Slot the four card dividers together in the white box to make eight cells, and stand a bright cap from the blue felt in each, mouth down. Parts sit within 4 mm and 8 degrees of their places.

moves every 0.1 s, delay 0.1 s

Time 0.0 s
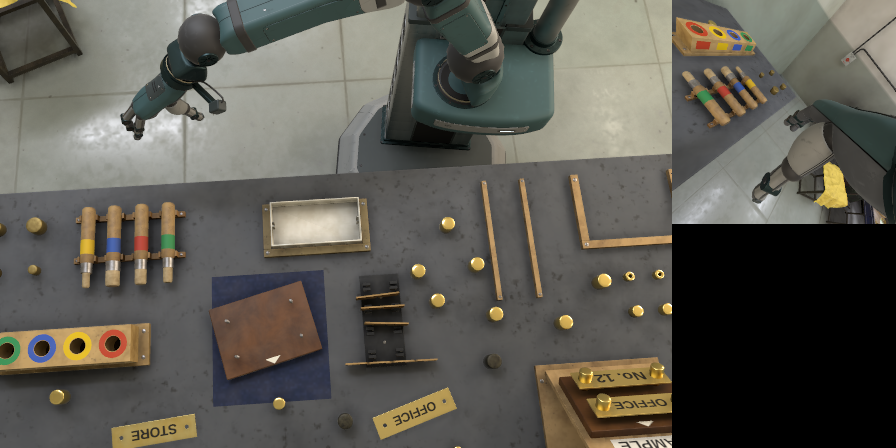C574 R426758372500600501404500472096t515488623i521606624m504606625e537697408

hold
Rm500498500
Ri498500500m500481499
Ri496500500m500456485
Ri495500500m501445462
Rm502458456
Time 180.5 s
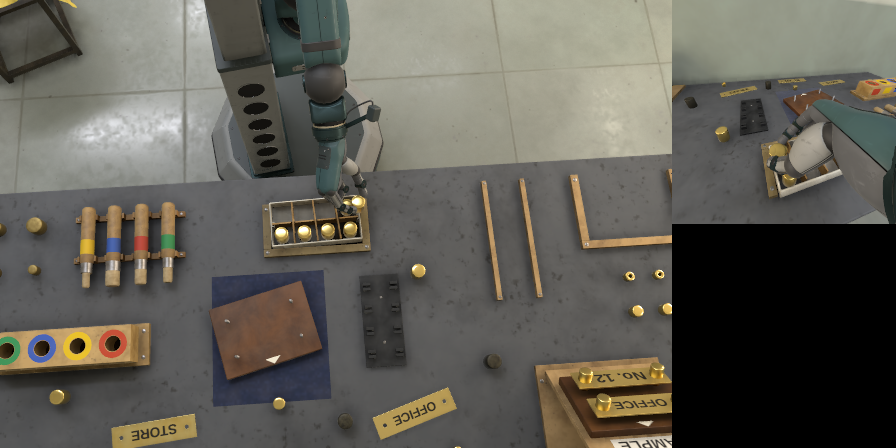C574 R511777342552578466446500416013t515526624i516564625m507544565e488688457

R466510505500508501500
R480508502t501507498i500495499m500501499
R490505500500502500500
R495501500
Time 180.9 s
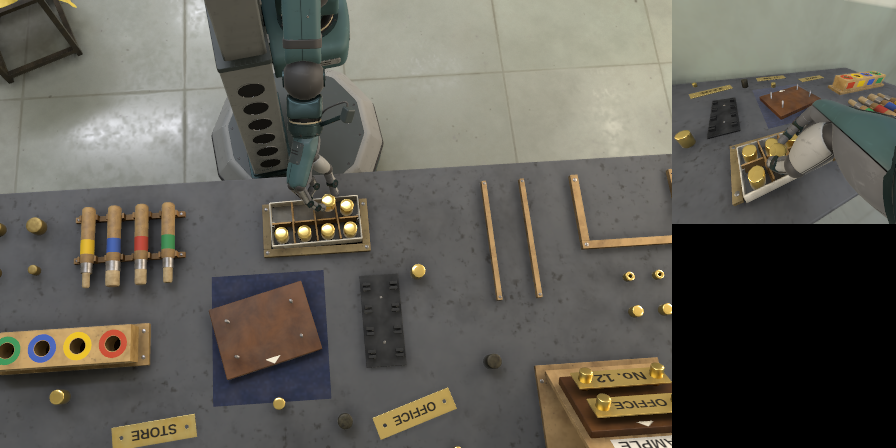C574 R499780343548579462438500422013t515526624i515564625m507544565e488688458

hold
R499500500500500500500
hold
hold
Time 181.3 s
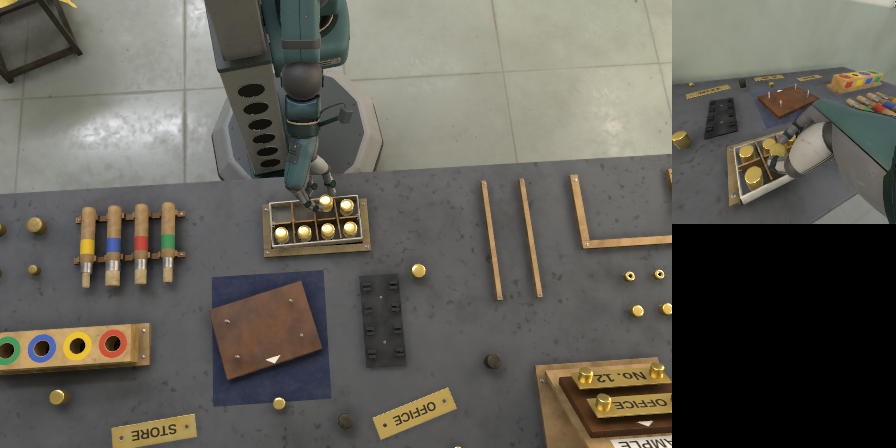C574 R498780343548579461437500422013t515527624i515565625m507545564e488688458

R499506500
R499514499
R499519499500500500500
R500520499
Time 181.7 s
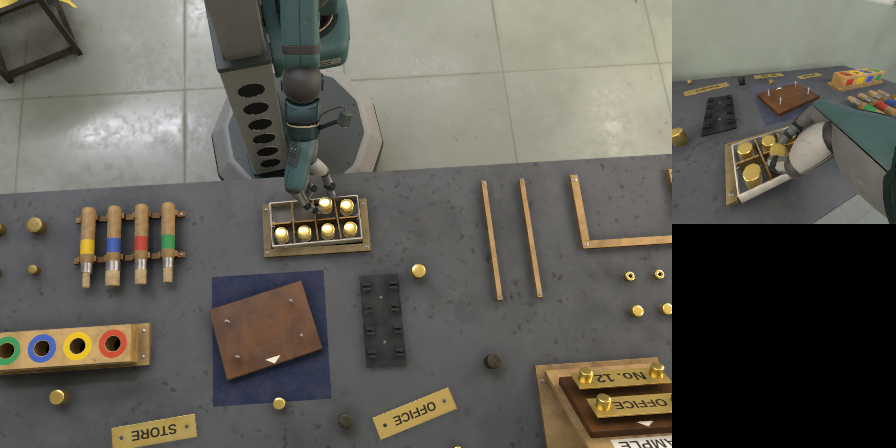C574 R498784343548579461437500422013t515527624i515565625m507545564e488688456

R500515500
R500509500
hold
R500502500
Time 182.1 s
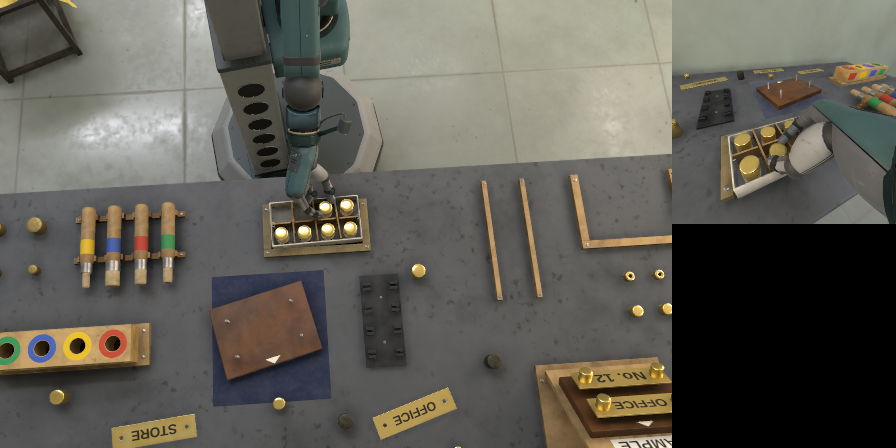C574 R498790343548579461437500422013t516527624i515565625m507545564e488689450

hold
hold
hold
hold
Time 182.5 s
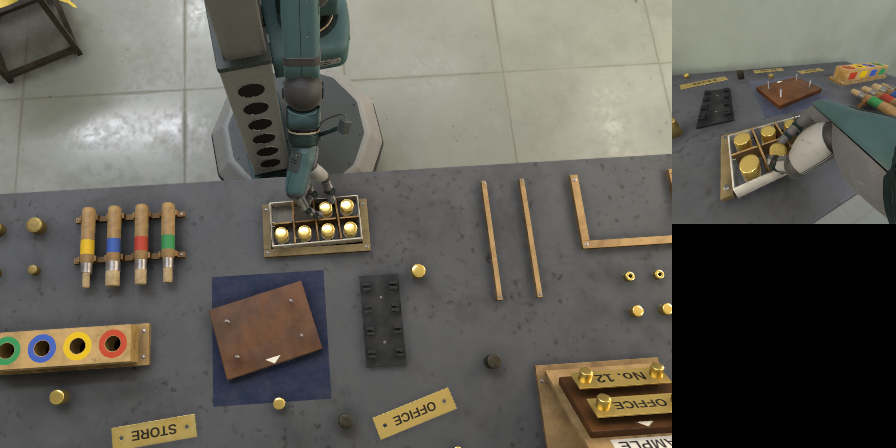C574 R498790343548579461437500422012t516527624i515565625m507545564e488689450

Rt499504499
Rt500502500i501497500
Rt500499500i500501500
Rt500498500i500502500
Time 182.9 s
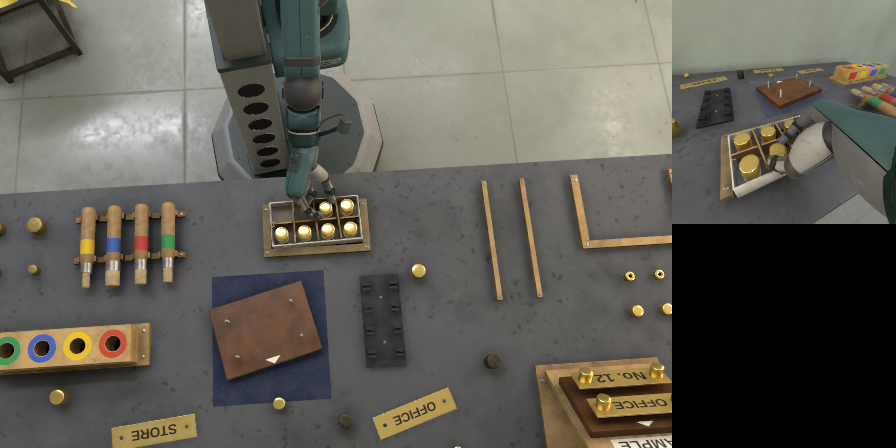C574 R498790343548579461437500422013t516527624i515565626m507545564e488689450

R500499500
R501493499i500501500
R503484497500499500500
R515481490500496500500t500501500i500502500m500500502
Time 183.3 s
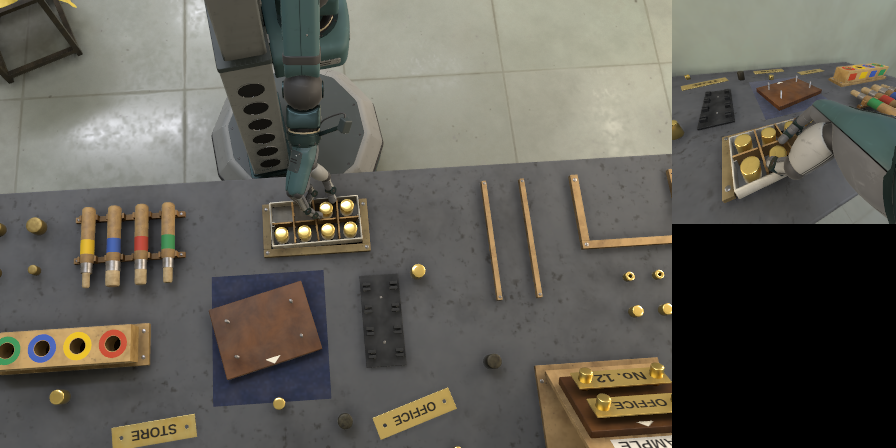C574 R498788342548579462437500422016t516525624i515567626m507545564e488689451

R530482480500493500500m500499505
R540488472500491500500m499500506
R544492470500491500500t499500501
R546496471500491500500m499501503
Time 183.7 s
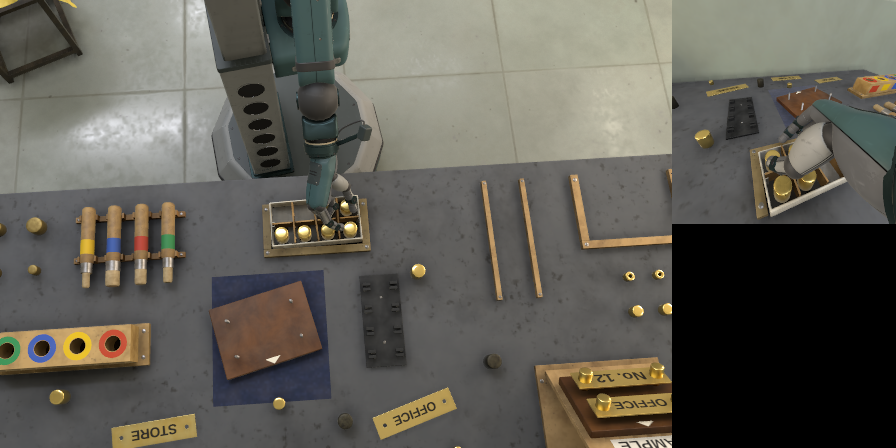C574 R511782334551579467446500416016t516526624i515569626m506544569e489689448

R547499471500492500500m500500502
R545502471499492499500m500500502
R544505472499493499500i500499500m500500502
R535507479500495499500m500500502
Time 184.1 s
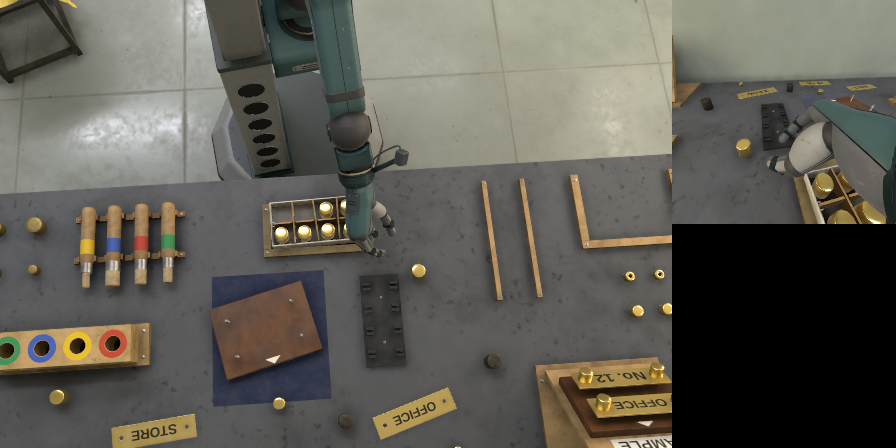C574 R527781323555579473455500411016t515526625i515569626m506544572e493692435

R523508487500497500500
R511506493499498500500m500499501
R506503497m500499501
hold
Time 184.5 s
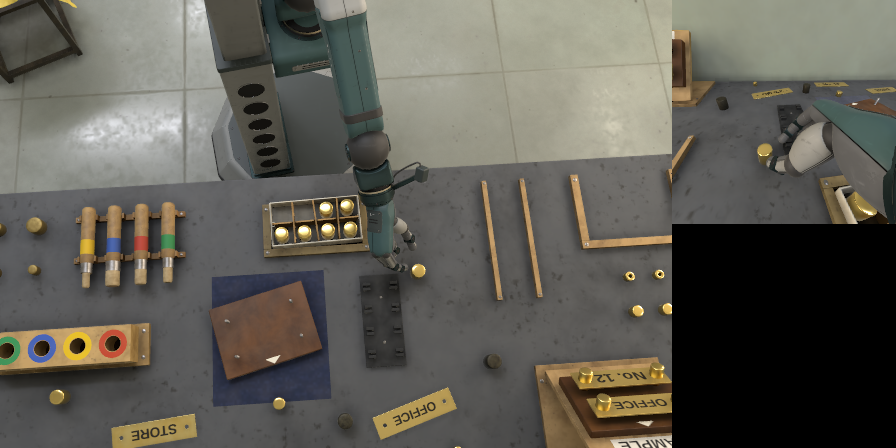C574 R538785316556579476461500408015t515526625i515569626m506544574e497695427

hold
hold
R503503497t500499500i500501500
R507507493500499500500t500494500i500506500
R510512490
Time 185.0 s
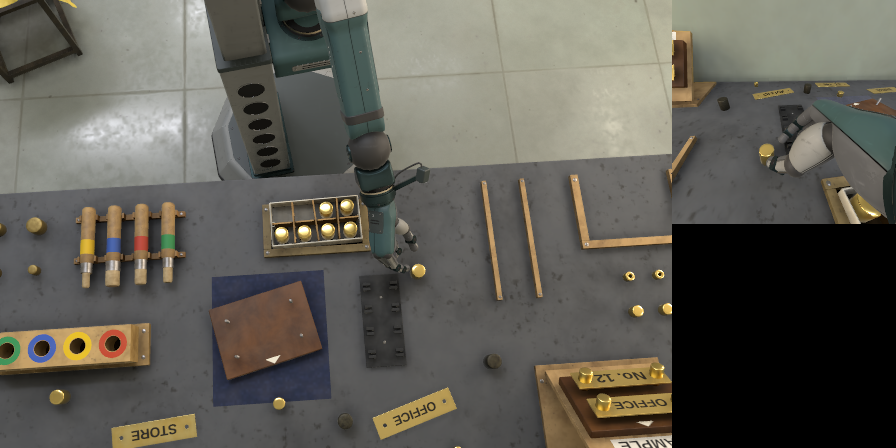C574 R539785315557579476461500408015t515525625i515569626m506543574e498696426

R511514489500499500500
R508512492500499500500
R504509496
R502505499
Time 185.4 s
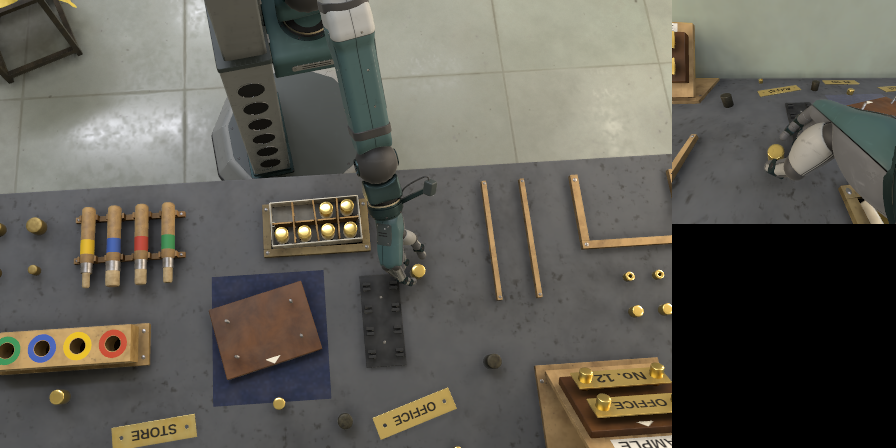C574 R543790312557579477462500407024t515520625i515574626m506543574e500699420

R501503500
hold
hold
hold
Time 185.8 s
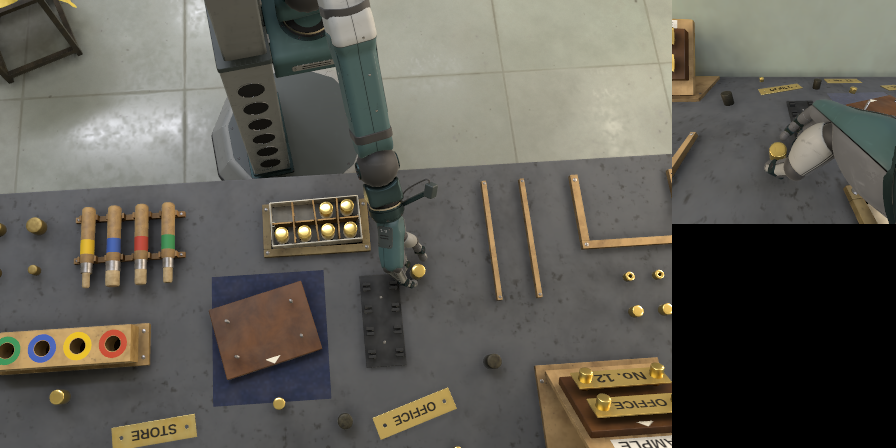C574 R543792311557579477463500407024t515520625i515574626m506543574e501700419

Rt500508500i500494500
hold
Rt500508500i500494500
Rt500506500i500494500
Rt500506500i500494500
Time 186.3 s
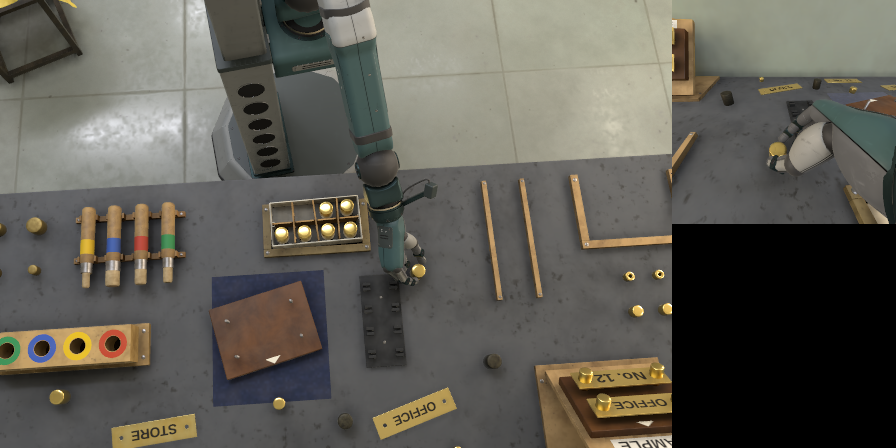C574 R543792311557579477463500407013t515527625i515569626m506543574e501700419

Rt500501499i500498499
Rt500505498i500495498m500500499
Rt501508498i501493498m500500497
Rt501508498
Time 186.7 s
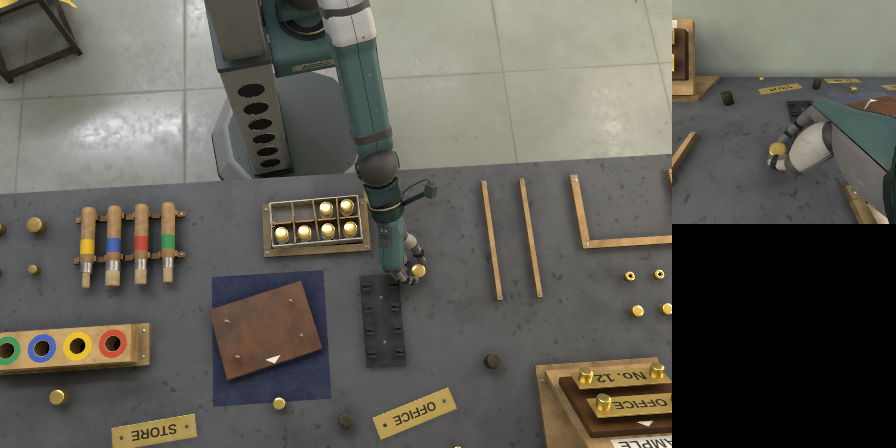C574 R543792311557579477463500407012t515528625i515567625m506543574e501700419

Rm500500497
R500494500m500500497
R499485501m500500497
R492477505500501500500m500500497
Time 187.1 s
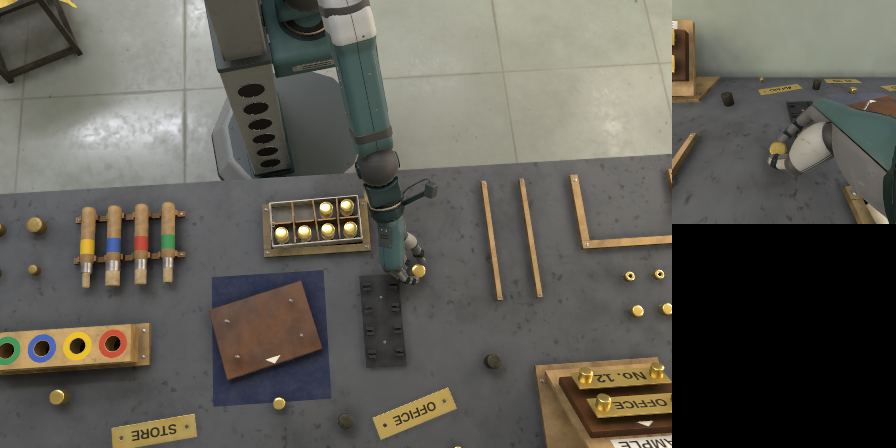C574 R543790311557579477463500407011t515529624i515567626m506543570e501700419

R479472511500503500500
R468474518500505500500m500500497
R460480522500506500500
R458487524500507500500
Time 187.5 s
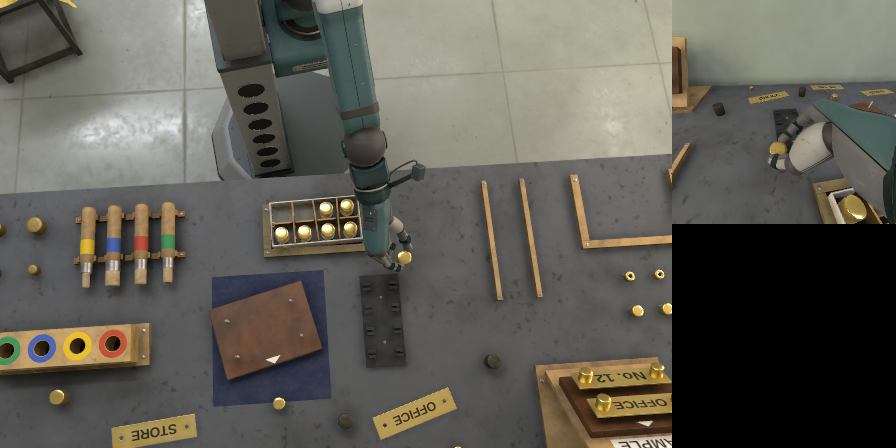C574 R533779317556579474458500409011t515529624i515567626m506544566e496695429

R456492524500508500500m500501499
R455495524500508500500
R455497524501508501500
R454499525501509501500
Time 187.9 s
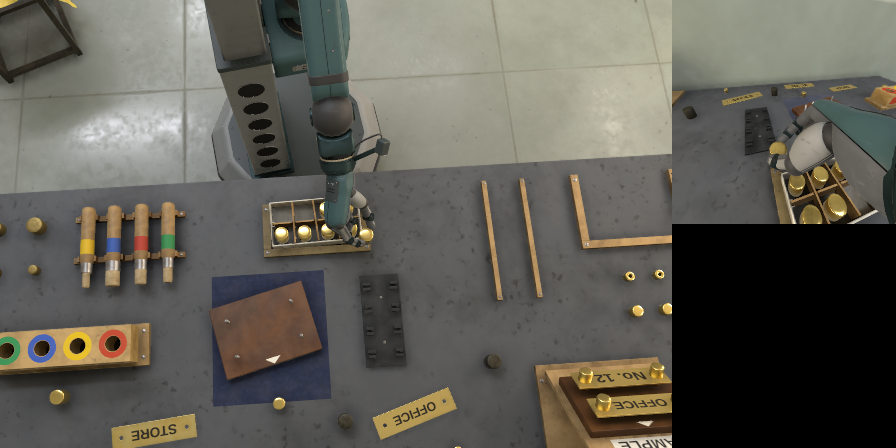C574 R515776327553578467447500415011t515529624i515567626m506544565e491690442

R454502525500510500500
R455504524500510500500
R456506523501510501500
R463507520501508501500
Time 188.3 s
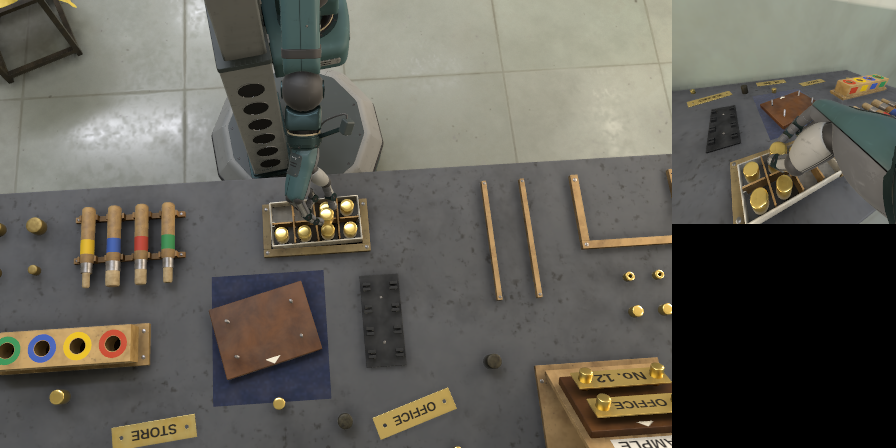C574 R496777337548578460436500423011t515529624i515567626m506544565e488688454

R475508513500506500500
R486507507
R493505502
R497502501501500501500
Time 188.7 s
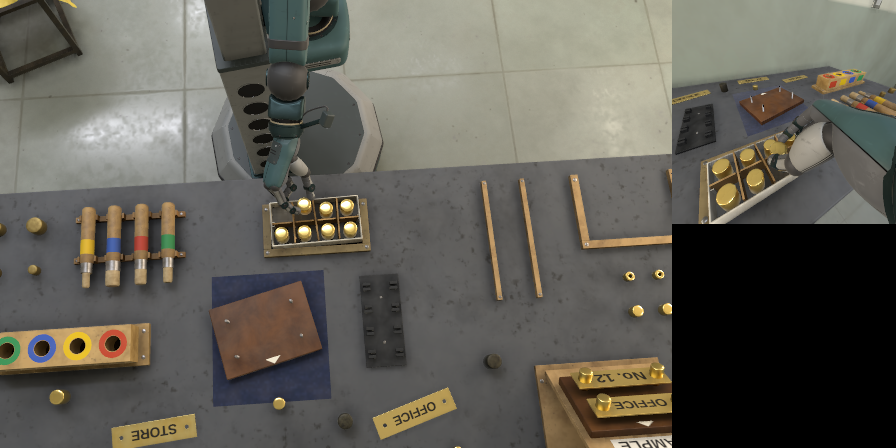C574 R487780342545579457431500428011t515529624i515567626m506544565e488688458

hold
hold
hold
R500507500
R500514500
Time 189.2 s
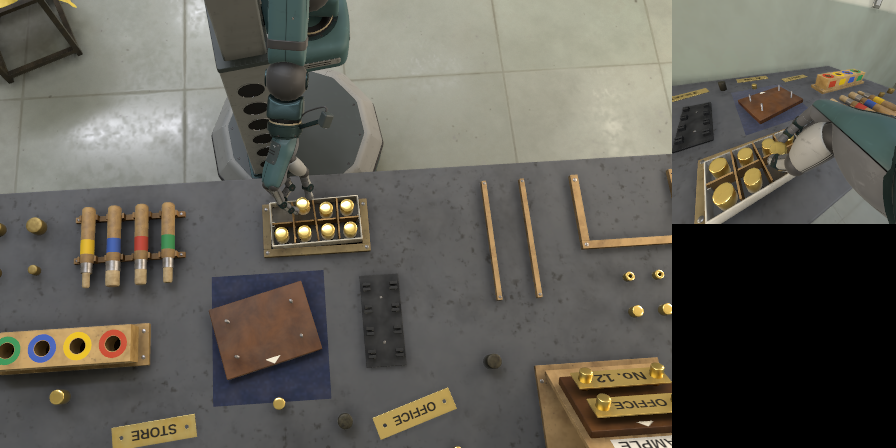C574 R487780342544579458431500428011t515529624i515567626m506544565e488688458

R500519500
R500520500
R500515500
R500508500
